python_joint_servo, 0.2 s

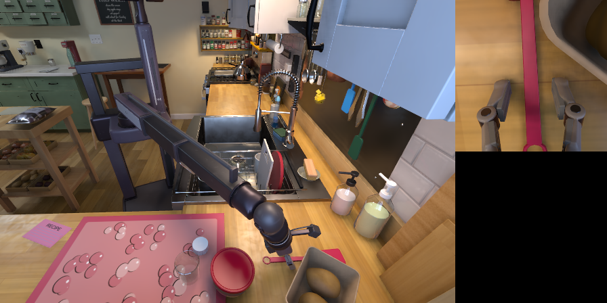R joints -15 272 272 19 -75 126, 1070 341 927, 16 37 -91, 92 -39 0, 37. Torso joints 605. Camera 1304 37 1517, -76 35 -55, 42 91 0
arm.servo_j([-0.264, 0.272, 0.272, 0.337, -1.316, 2.191])
arm.gripper.move(0.037)
torso.move(0.605)

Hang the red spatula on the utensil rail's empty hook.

arm.servo_j([-0.265, 0.272, 0.272, 0.337, -1.315, 2.191])
